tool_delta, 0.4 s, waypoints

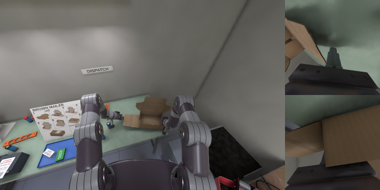R 191 819 499, -12 75 65, -98 -18 3, 6. L -189 809 515, 48 81 34, -87 38 32, 0. Base. Camera 845, 0 69 72, 100 0 0

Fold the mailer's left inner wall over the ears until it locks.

R499500502499498500494 L500480520529497485500 B500500500
